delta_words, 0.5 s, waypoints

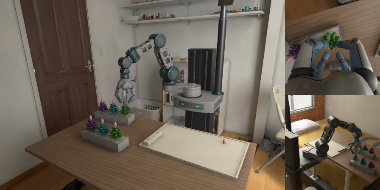R -140 446 1307, -6 100 -1, -2 -1 -100, 38, tips 0 -28 157, 28 0 157, 0 28 158, -28 0 158. Base. Camera 601, -1 30 95, 100 4 0

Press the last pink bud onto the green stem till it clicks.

R right 152 down 5 near 95 ccw 3 tipright 1 close 10t500504500i494500499m500493499r507500499 B500500500
